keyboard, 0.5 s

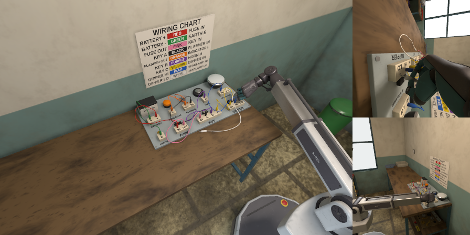R 362 779 826, -60 73 33, -54 -6 -84, 0, tips 16 37 105, 20 56 103, 7 32 70, -8 29 64, -17 31 56. Base. Camera 841, -2 76 65, 100 3 0

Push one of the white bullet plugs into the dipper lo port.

> thumb 0 -1 0 index -1 2 1
